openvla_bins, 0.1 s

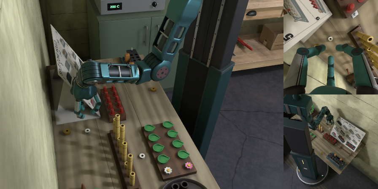R -222 66 1147, -5 76 64, 61 54 -59, 34, tips 0 -25 152, 22 13 152, -22 13 152. Base. Camera 1741, 6 -77 -64

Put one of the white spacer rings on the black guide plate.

128 132 131 128 128 128 59 128 128 128 128 128 128 128 128 128 128 128 128
